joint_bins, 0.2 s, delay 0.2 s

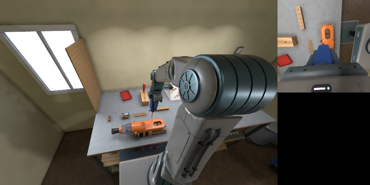R joints 36 3 30 121 -2 57 -96, 419 -45 1049, -1 -1 -100, -100 -1 1, 42. Torso joints 507. Base. Head -10 40. Camera 7 135 1528, 75 -13 -64, -17 -99 0

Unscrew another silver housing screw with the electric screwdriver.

109 139 141 116 118 138 134 73 128 128 128 128 128 128
